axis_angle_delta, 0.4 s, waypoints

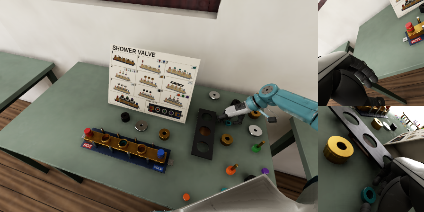R 392 -471 2, 0 0 -100, 42 91 0, 26, tips 17 19 106, 16 75 107, 6 44 74. L 346 393 180, 0 0 -100, -99 15 0, 29, tips 15 -25 124, 24 -69 125, 7 -69 126. Base. Head -19 50. Camera 111 -25 621, 61 -20 -77, -32 -95 0

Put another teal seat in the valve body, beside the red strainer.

right position: 0.0 0.0 0.0; gripper: 1.7; thumb: 0.0 0.5 0.0; index: 0.0 -0.7 0.0; middle: 0.0 0.0 0.0
left thumb: 0.0 0.0 0.0; index: 0.0 0.0 0.0
base: 0.0 0.0 0.0
